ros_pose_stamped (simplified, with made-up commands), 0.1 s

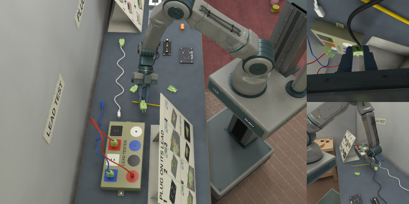R 433 -254 88, 52 54 -66, -85 42 -32, 20. Base. Camera 844 381 1238, -32 -44 -84, -80 60 -1
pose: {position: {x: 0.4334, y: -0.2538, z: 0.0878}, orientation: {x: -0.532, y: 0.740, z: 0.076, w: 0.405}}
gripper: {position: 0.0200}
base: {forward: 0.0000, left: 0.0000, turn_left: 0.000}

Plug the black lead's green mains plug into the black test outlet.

pose: {position: {x: 0.4409, y: -0.2608, z: 0.0967}, orientation: {x: -0.592, y: 0.694, z: 0.042, w: 0.407}}
gripper: {position: 0.0011}
base: {forward: -0.0001, left: 0.0000, turn_left: 0.000}
